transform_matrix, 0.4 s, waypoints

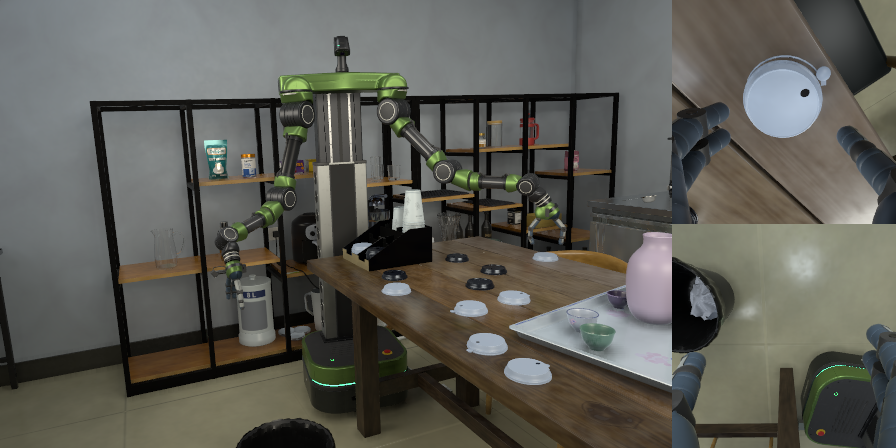R 464 -544 694, 0 0 -100, -97 -26 0, 126, tips 0 -74 145, 12 73 147, -12 73 147. L 574 676 836, 0 0 -100, 55 83 0, 87, tips 0 53 146, 12 -52 147, -12 -52 146. Base. Camera 2313 -525 1276, -97 20 -17, 21 98 -5
right matrix: 0.257 -0.966 -0.002 0.464 -0.966 -0.257 -0.001 -0.544 0.001 0.002 -1.000 0.694; gripper: 0.126; thumb: 0.000 -0.074 0.145; index: 0.012 0.073 0.147; middle: -0.012 0.073 0.147
left matrix: -0.834 0.552 -0.001 0.574 0.552 0.834 -0.003 0.676 -0.001 -0.003 -1.000 0.836; gripper: 0.087; thumb: 0.000 0.053 0.146; index: 0.012 -0.052 0.147; middle: -0.012 -0.052 0.146
base: 0.000 0.000 0.000

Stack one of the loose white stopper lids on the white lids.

right matrix: 0.257 -0.966 -0.001 0.464 -0.966 -0.257 0.000 -0.543 0.000 0.001 -1.000 0.694; thumb: 0.000 -0.075 0.145; index: 0.012 0.074 0.146
left matrix: -0.833 0.553 0.000 0.575 0.553 0.833 -0.004 0.676 -0.002 -0.003 -1.000 0.801; gripper: 0.097; thumb: 0.000 0.058 0.146; index: 0.012 -0.057 0.146; middle: -0.012 -0.057 0.146
